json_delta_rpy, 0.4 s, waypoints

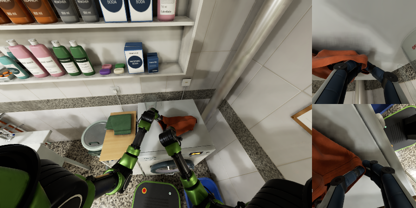R 435 -55 927, 8 1 -100, -95 31 -7, 0, tips 0 -5 145, 12 5 147, -12 4 147. L 624 16 927, 30 -46 -84, 92 38 12, 0, tips 0 5 145, 12 -2 146, -12 -4 147. Base. Head 5 48. Camera 112 7 1674, 66 6 -75, 9 -100 0

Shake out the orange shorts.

{"right": {"position": {"x": -7.4, "y": 19.0, "z": -15.0}, "rotation": {"roll": 0.0, "pitch": 0.1, "yaw": -0.1}, "thumb": {"thumb_x": 0.0, "thumb_y": 32.7, "thumb_z": -22.5}, "index": {"index_x": 0.0, "index_y": -28.5, "index_z": -16.4}, "middle": {"middle_x": 0.0, "middle_y": -26.7, "middle_z": -16.5}}, "left": {"position": {"x": -7.2, "y": 19.4, "z": -15.3}, "rotation": {"roll": 0.3, "pitch": 0.5, "yaw": 0.0}, "thumb": {"thumb_x": 0.0, "thumb_y": -31.2, "thumb_z": -21.6}, "index": {"index_x": 0.0, "index_y": 23.0, "index_z": -14.6}, "middle": {"middle_x": 0.0, "middle_y": 28.6, "middle_z": -17.5}}, "base": {"forward": 0.8, "left": -0.2, "turn_left": 0.0}}
